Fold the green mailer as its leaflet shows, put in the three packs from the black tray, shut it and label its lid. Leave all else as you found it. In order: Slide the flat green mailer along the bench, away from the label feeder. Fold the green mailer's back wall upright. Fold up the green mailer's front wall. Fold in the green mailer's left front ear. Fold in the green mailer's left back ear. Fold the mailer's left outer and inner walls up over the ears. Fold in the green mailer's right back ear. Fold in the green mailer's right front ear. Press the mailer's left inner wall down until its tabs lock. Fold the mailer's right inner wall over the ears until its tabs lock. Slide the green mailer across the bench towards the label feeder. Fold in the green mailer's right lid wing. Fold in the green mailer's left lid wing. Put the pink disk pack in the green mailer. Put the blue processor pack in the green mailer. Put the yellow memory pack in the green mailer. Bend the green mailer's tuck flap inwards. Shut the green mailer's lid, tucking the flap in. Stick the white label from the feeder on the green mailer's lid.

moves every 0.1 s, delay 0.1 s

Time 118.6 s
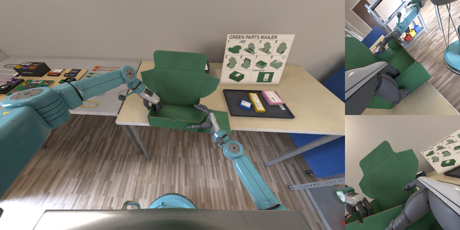C552 R526614337411520541536474590096t515486622i521603625m510613623e581611227 L474620352493600501401493510004t516461622i522442624m504441623e416557300 E500552

Lt499498500i500501500m501500500
Lt498501500i500499500
Lt499499500i500502500
L499502501500500499500t500489496i500510497m500504498
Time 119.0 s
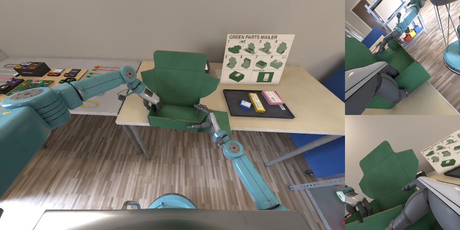C552 R526614337411520541536474590096t515486622i521603625m510613623e581611227 L474621352493600501401493510007t515462623i521440624m505439624e416557300 E500552

L500502500t503476489i499518492m500509496
L500503500500500501500t504471485i499521490m500511495
L501505501500500504500t504470485i499522490m500512495
L501507501500500508500
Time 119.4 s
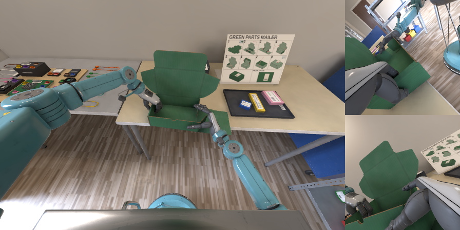C552 R526614337411520541536474590096t515486622i521603625m510613623e581611227 L475621352492600501401492510003t514461622i519443623m504442623e416557300 E500552

L502510501501500512500t505470484
Ri500502499 L501513501501500511500t505469483i499520490
L499514501500500507500t506467482m500508497
L498514501500500504500
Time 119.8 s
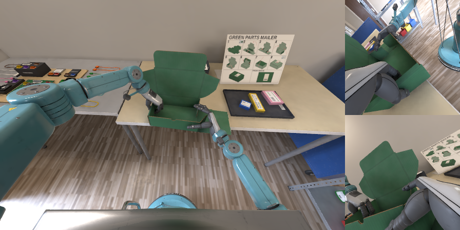C552 R526614337411520541536474590096t515486623i521602625m510613623e581611228 L475622353480598503403479510003t515463623i522446623m504443622e420555302 E500552

L497512500499500502500
L496506500499500497500i497517492
L496500500498500493500
L496499500499500494500
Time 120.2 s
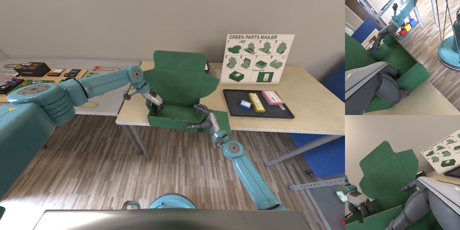C552 R526614337411520541536474590096t515486622i521601626m510613623e581611227 L475621352484599502402484510003t515462623i522445623m504443623e419555301 E500552

hold
Li497520490m501509496
hold
R500505499m495494502
R502495497496496502500t500499499i500506498m495496501
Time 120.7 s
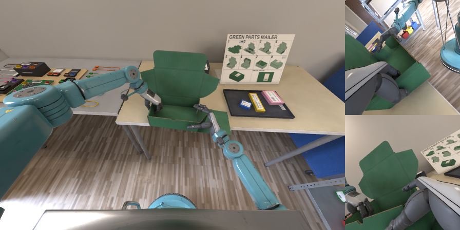C552 R526614337411520541536474590096t515486622i521601626m510613623e582611227 L475621352486599502401486510003t515462623i522444624m504443623e418556301 E500552

R504484496494492502500m495495501
R505478497492489499500i500506497m497497500
R505476499490489496500m498500500
R504476501488488492500
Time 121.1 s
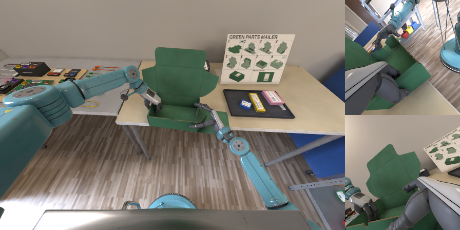C552 R528607335407524529525481595096t515485622i521606624m505608624e589608231 L474621352486599502402486510003t515462623i522445624m504443623e417556300 E500552

R503476502487488489500
R503475502487487488500
R502476502487488488500
R501485501491493492500
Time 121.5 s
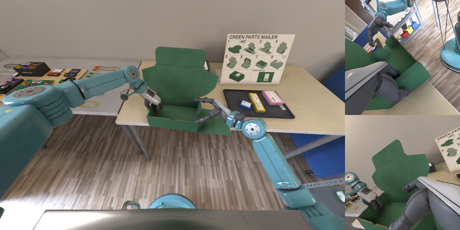C552 R529597335409542506505498600096t515485621i521604625m504609624e597602246 L474621352486599502402486510003t515462623i522445624m504443623e418556300 E500552

R501495500
R500500499500499500500
Lt504468483m501509495
hold
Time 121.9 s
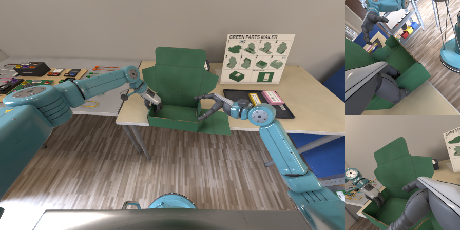C552 R529595334411546500501503600096t515485621i521604625m504609624e598601248 L474621352486599502402486510003t515462623i522445624m504443623e418556300 E500552

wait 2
Rt500501501i500503499m500499500
Rt500502501i500502499m500498500
Rm500497501
Rt500502501
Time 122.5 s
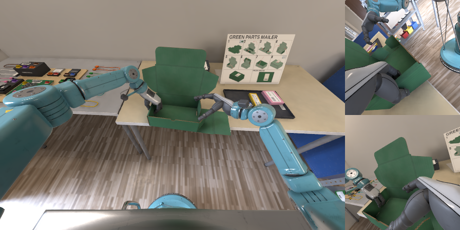C552 R529595334411546500501503600096t515486622i521604625m504608624e598601248 L474621352486599502401486510003t515462623i522445624m505443623e418556300 E500552

hold
hold
hold
R490501499505492494500t500503501i500499500m500497500
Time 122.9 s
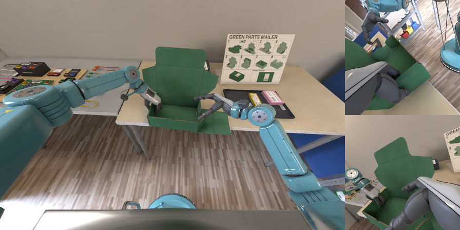C552 R529595334411546500501503600096t515488623i521602625m504606625e598601248 L474621352486599502401486510003t515462623i522445624m505443623e418556300 E500552

R479501497511484487500t500508501i500494500m500491500
R473500497514480484500t500511501i500491499m500487500
R473500497513479483500t500512500i501493499m500487500
R472500497513480484500t500512500i501492499m500488500
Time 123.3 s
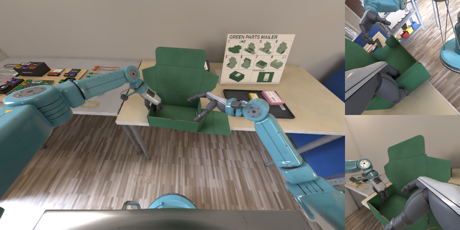C552 R521596333423562489478489597081t515498624i521593626m504595625e597597259 L474621352486599502402486510003t515462623i522445624m505443623e418556300 E500552

R472500498514480484500t500512500i500488500m500488500
R471500499514480484500t500513500i500488500m500488500
R471499499513480484500t500512500i500488500m500488500
R470499499513480484500t500511500i500488500m500488500
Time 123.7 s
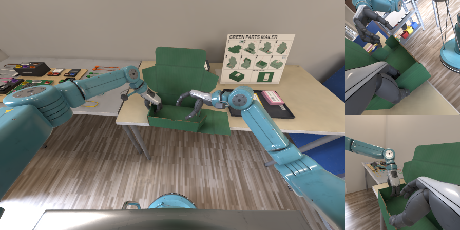C552 R510597332445582483446481582052t515513624i521580625m504580625e591592273 L474621352486599502402486510003t515462623i522445624m505443623e418556300 E500552

R469499500513479484500t500509500i500489500m500489500
R464499501515478483500t500509500i500495500m500495500
R459500502516477481500t500503500i500496500m500497500
R455503503516476481500t500503500i500498500
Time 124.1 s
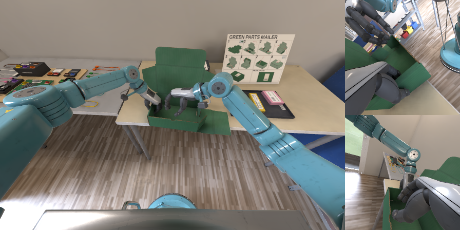C552 R496597333472595489419483556029t515524624i521569625m504568625e579583287 L474621352486599502402486510003t515462623i522445624m505443623e417556300 E500552

R455506504516476482500t500506499i500495499m500497500
R463508505513481485500t500502500i500499500m500499500
R473510505509487490500i500501500
R485514505505494495500 Lt505468483i497520489m500510495
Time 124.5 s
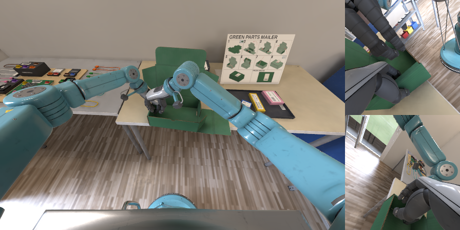C552 R480600335499600504404498526023t515528624i521565625m504566625e562575296 L474621352486599502401486510003t515462623i522445624m505443623e418556300 E500552

R493517504
R498517503 L500502500
R500514501 L500503500
R502514501 L500505500e502499501
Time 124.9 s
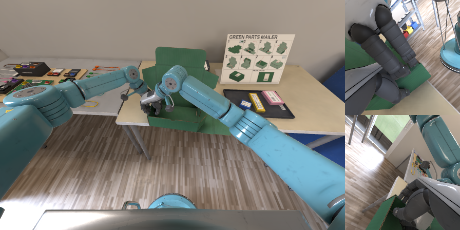C552 R477605337500600507403499523024t515527624i521566625m504567625e560576295 L474621352486599502401486510003t516462623i522445623m505443623e418556301 E500552

R503516501 L500507500
R503516501499500498500i500503502
Rm500502501
Ri500505502m500503501
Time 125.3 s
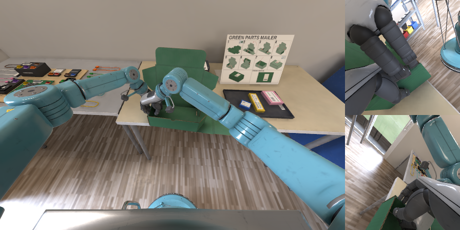C552 R476606338498600508403496522022t515527624i521563624m504565624e560577295 L474622353486599502401486510003t515463623i522445623m505443623e418556301 E500552

Ri501506503
Ri501507503
Ri501508503m500499500
Ri501509503m500499500
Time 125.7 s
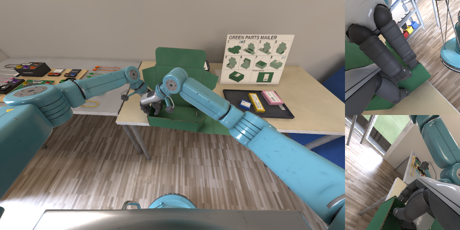C552 R476606338498600508403496522023t515527624i521563625m504567625e560577295 L474622353486599502401486510003t515463623i522445623m505443623e418556301 E500552

hold
Ri501510503 Lt505470485i498517491m500508496
R504516500 Lt504477490i498513494m500506497
R506516500i500500499 L500507500t504482493i500510496m500504498
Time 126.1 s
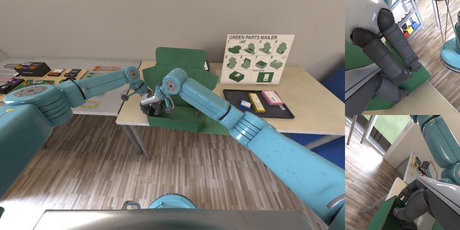C552 R476606338498600509403496522027t515527624i522573628m504566623e560577295 L475622352486599502401486510004t515463623i519445623m504443623e418555301 E500552

R506517500i499495498m500501503 L500507501499500500500t504485495i501509497m500503499
R506517500i499495498m500501504 Lt503487496i500507497m500502499
Ri499496499m500502505 Lt502488496
Ri500497499 Lt502489497i500505498m500501500
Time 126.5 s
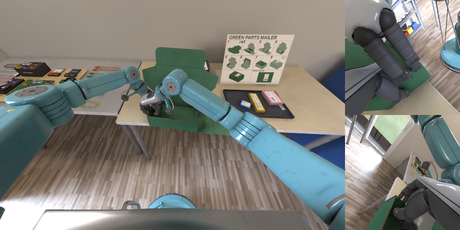C552 R476607338498600509403496522025t515527624i521569626m504565623e560577295 L475622352487599502401486510005t515464623i521445623m504443623e418556301 E500552

Ri500497499m500503505 L499506501t502490497i500504499
Rm501504506
Ri500497500 Lt502491497i500504499m500501500
Rm500505506 Lm500502500
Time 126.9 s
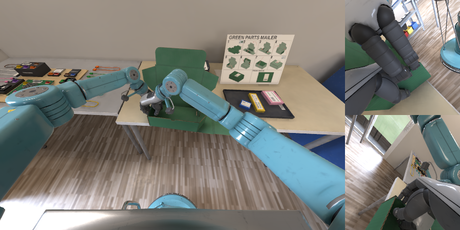C552 R476606338498600510403496522024t515527624i521567625m504565624e560577295 L475622353487599502401486510005t516464624i521444623m504443623e418556301 E500552

Rm500506505
hold
Rm500507505 Lt501491498
R506514500496500496500
R506509500495499496500m500508506
R505507500i500498499
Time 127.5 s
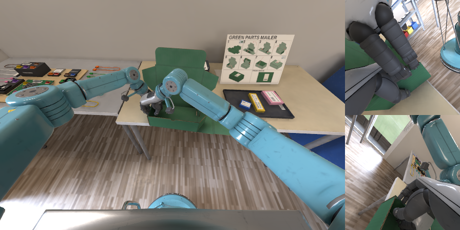C552 R476606338498600508402497522024t515527624i521566626m504566625e560576295 L475622352487599502401486510005t516464624i522444623m504443624e418556301 E500552

R504505500i500499499m500507504
R503505500i500501500
R503505501m500505502
R502506501m500504501
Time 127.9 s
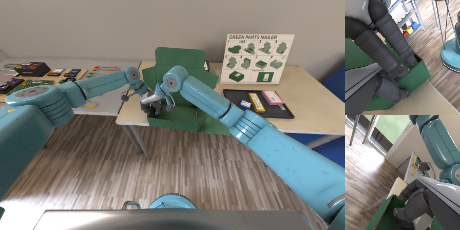C552 R477605337500600506402498521025t515527624i521566625m504569628e560576295 L475622352486599502401486510005t516464624i522445623m504443624e418556301 E500552

R503508500i500501500m499503500
R503511500
R504514500m499502500
R505517501m500501500
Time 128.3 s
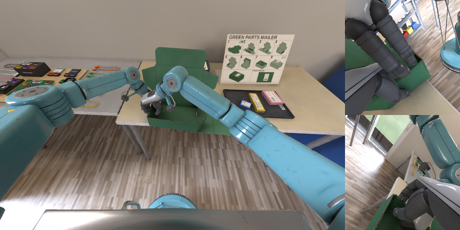C552 R477606337499600507402498521026t515527624i521567625m504569626e560576295 L475623352486599502401486510005t516464624i522444623m504443624e418556301 E500552

R506520501
R506522500m500500501
R507523500i500501501
R507523500i500501502
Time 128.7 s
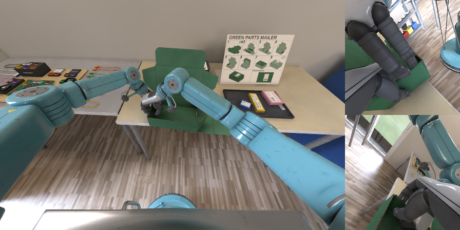C552 R477606337497600507402496521025t515527624i521566624m504569625e561577295 L475623353486599502401486510005t516464624i522444623m504443624e418556301 E500552

Rm500500501
Ri500502502
Rm501499501
hold
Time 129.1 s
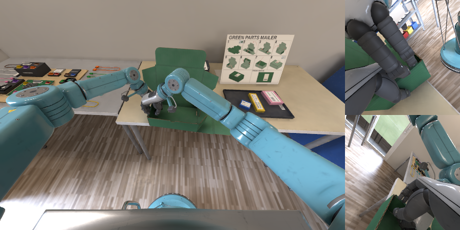C552 R477606337496600507402495521025t515527624i521565625m504568626e561577295 L475623353486599502401486510005t516464624i522444623m504443624e418556301 E500552

Ri501503502m501499500
R507524500
hold
Ri500504502m500498500
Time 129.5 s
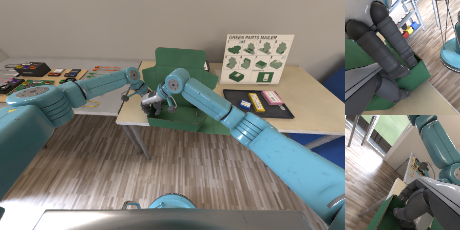C552 R477606338496600507402495521025t515527624i521565625m505568626e561577295 L475623353486599502401486510005t516464624i522444623m504443624e418556301 E500552

R506520500 Lt501483494i499509497m500505498
R504512500i500505502 Lt503471487i498517493m500510496
R502504501m500498499 Lt504465482i498521490m500512494
R502496500i501504501 L499504501t505464481i499521489
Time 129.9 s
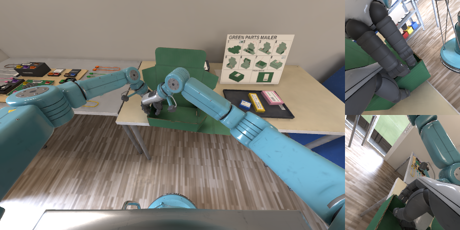C552 R477605337498600506402497521025t515527624i521567626m504566626e560576295 L475623352486599501401486510004t515463624i519445623m504444624e418556301 E500552

R502492496499504499500m500500499 L499504501i500521489
R501493491500512504500i500500499m500501500 Li499520490
R503498487502522509500i500497499 Li498520490
R505500486504532513500
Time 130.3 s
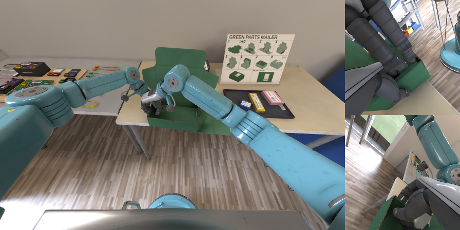C552 R478603334496600506406495533026t515527624i521569626m504566625e564580292 L475623352487599501401487511003t515463624i520446623m503444623e418556301 E500552

R507501487505538515500
R509504489507539515500
R510508492509535512500
R509513496509528507500
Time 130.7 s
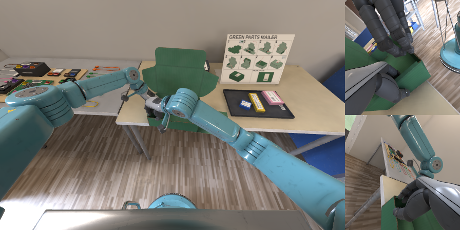C552 R481604329482596521439473574025t515527624i522567626m504567625e567595278 L475623352487599501401487510003t515463624i522446624m503444623e418556301 E500552

R506516500507521504500
R503515504504513502500
R501511506502507500500
R501505507
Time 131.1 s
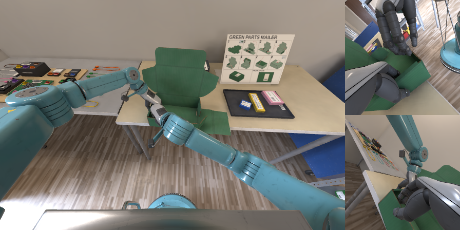C552 R483609330484593534462463585025t515527624i522567626m504567625e564601271 L475623352487599501401487510003t515463624i522446624m503444623e418556301 E500552

R501503506
R501501507499500500500
R501501507
R501500507499500499500
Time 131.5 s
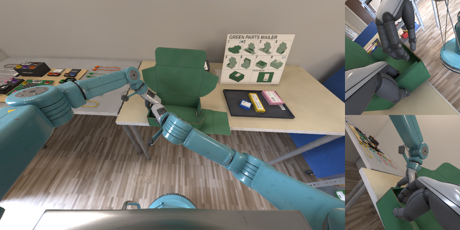C552 R483610332485593534463463585025t515526625i522567626m504567625e564601272 L475623352487599501401487510003t515463624i522446624m503444623e418556301 E500552

R501500506499500499500
R500501504
R500501502
Rt499503499
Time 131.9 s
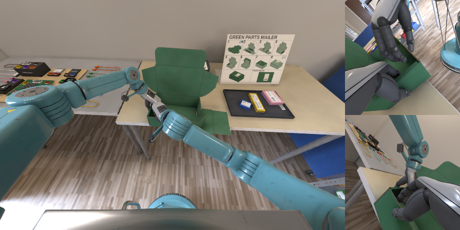C552 R484610334486593533463464586027t516525625i522567626m504567625e564600273 L475623352487599502401487510003t515463624i522446624m503444623e418556301 E500552

Rt498503499
L500500501500500500500
Rt498504499
L500501500t504465482
hold
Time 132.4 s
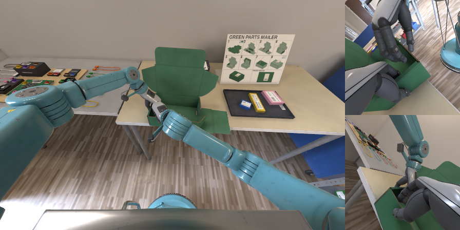C552 R484610334486594532463465586026t515526624i522567626m504567625e564600273 L475622352487599502401487510003t515463624i522446624m503444624e418556301 E500552

hold
Rt499504500 L500500500
hold
Rt500504500
hold
R502497499499500500500t500499499i499503499m500504500 L500501500t502477491i498512495m501507497
R508488494496501500500t500492499i499509499m500510500 L500503499t500496499i500502499m500501499
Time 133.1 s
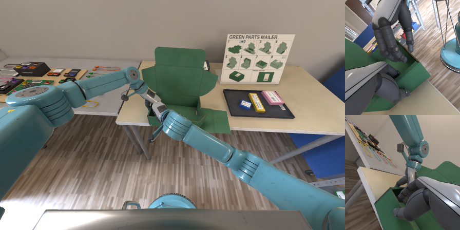C552 R484610334486594532463465586025t515527625i522567626m504567625e564600273 L475622352487599501401487510003t515463624i522445624m503444624e418556301 E500552

R518482493493503501500t500484500i500514500m500514500 L499503498t500501500i500499500m500499500
R533482498489506501500t500481500i500517500m500516500 L498502499500500501500t500501500i501498500m500498500
R544486504489507501500t500481500i500517500m500517500 L498491500499501498500t501501499i500498500m500498500
R547491505491508502500t500482500i500517500m500517500 L497467501499502490500t501502500i500498500m500498500
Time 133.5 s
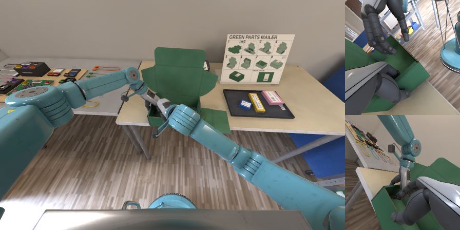C552 R494603332486597522469475592059t515510624i521584625m504584625e569598274 L474623352487599501401486511008t515466624i522443624m503442624e418556301 E500552

R548496504494509502500 L497452502499501486500t500504500i500496500m500496500
R548499502495509502500e532499490 L499456501499498491500t500510500i500489501m500489501
R550500503496510503500e533498488 L504470500499491498500t500514500i500484501m501484501
R552500503498511503500 L512484497500479501500t500516500i500482501m501483501e483486495
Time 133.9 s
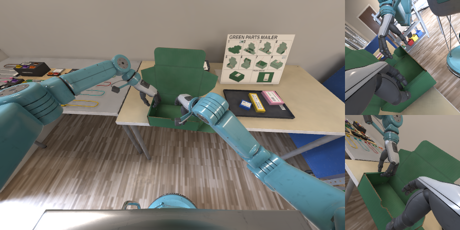C552 R515601333485598515481482597088t515495624i521598625m504598625e582598270 L474605352500600500400500509024t515473624i522435625m503434624e411551299 E500552

R552501501500512502500 L518496495500469501500t500501500i499498500m501499500e482487494
R553504499502513502500 L527502493500466500500t500502500i499498500m501499500
R551509499504514502500 L533508494500468499500t500506500i500494500m500494500
R542518500504513502500 L532516495500473499500t500513500i500486500m500486500
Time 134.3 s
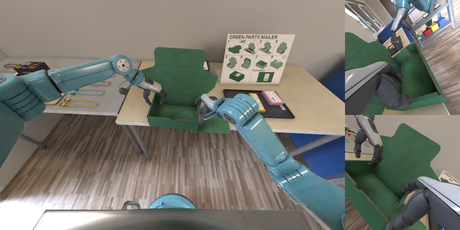C552 R538602333483597519500481598088t515495624i521599625m504598625e596598258 L483604350499600500406499466041t515481624i521425625m504425625e408546298 E500552

R529527502504511501500 L524526496500480499500t500513500i500488500m500488500
R516534503504508500500 L514536497500488499500t500508500
R507534505503505499500 L506541498500494499500e510519501
R500526507502502499500 L501539500e508518500
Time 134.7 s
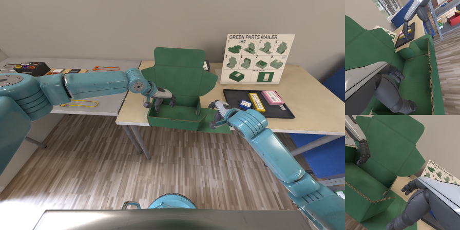C552 R548614334485595527514475596088t515495624i521599625m504598625e598601247 L492616348500600500417500444068t515494624i521412625m504412625e412550300 E500552

R493517512501499499500 L500531500
R485510518497493500500 L500523500
R478505521494488500500 L500515500
R472504519493486500500 L499513500
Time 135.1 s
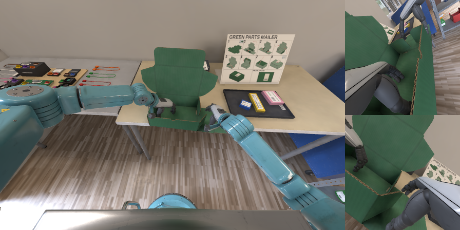C552 R545621341485596524509477597088t515495624i521599625m504598625e595601253 L493626349500600500418501443070t515497624i521412625m504412625e415555300 E500552

R466505514492487500500 Lm500499501
R461505510491491500500 Lt500496500m500498501
R460506506490495500500t501500500e472497528
R464506500490500500500 Lt500495501i500498500m500497501
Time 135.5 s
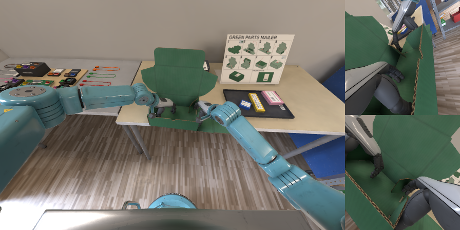C552 R530623345482598510493489599088t513495624i521598626m504598625e585600266 L493626349501600501418501443070t515498624i521413625m504413625e415555300 E500552

R471504494491504500500t503500500 Lt500494501i500498500
R478503489494505500500m500501500 Li500497500
R494501492498505500500t503498500 Lt500493500m500496501
R518498502501504501500t506494500 Lt500492500
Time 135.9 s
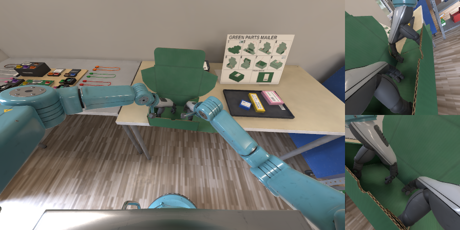C552 R519624342483598500497499600081t510502625i521598626m504598625e578601269 L493627349501600501418501443070t515498624i522413625m504413625e415555300 E500552

R540495508505505501500t507490499 Lt501491501
R555492501509507497500t504492499 Li499497500
R551493493510507495500t502495499 Lt501491501m499496502
R528495494t499500500
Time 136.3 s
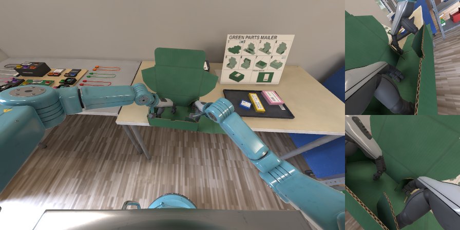C552 R536621343485598510505490599090t518493624i521598626m504599625e590600261 L493626349500600501418501443071t515498624i521411625m505412625e415555300 E500552

R508499499502502499500t497502500 Lt501490501m499495502
Rt497503500 Lt501493501m499496501
Lt501492500i500504500m499500500
Lt501488500i500507500m500502500
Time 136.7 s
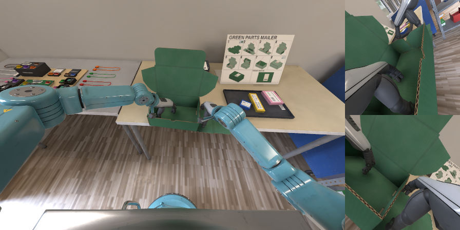C552 R541620342487598515508486599088t516495624i521598626m504599625e592601259 L493626349500600501418501443072t515497625i521409625m505412625e415555300 E500552

Lt501481500i500511500m500504500
Lt501482500i500510500
Lt501484500i500507500m500502500
R509500493504501498500t500495500i500505500m500505500 Lt500491500i500502500m500499500
